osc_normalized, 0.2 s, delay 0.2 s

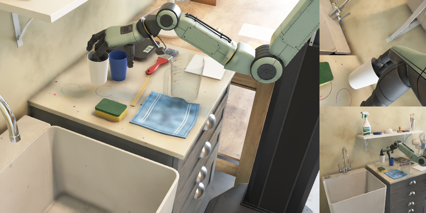R 236 -647 155, -13 -40 -91, 55 -79 27, 95, tips 20 -13 147, 27 120 151, 4 82 154, -16 132 143. Camera 1256 -26 867, -73 -31 -60, -42 91 5

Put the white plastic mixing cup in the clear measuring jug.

[-0.151, 0.216, 0.135, 0.003, -0.019, 0.080, -0.67, 0.000, 0.000, 0.000, 0.000, 0.000, 0.000, 0.000, 0.000, 0.000, 0.000, 0.000, 0.000]
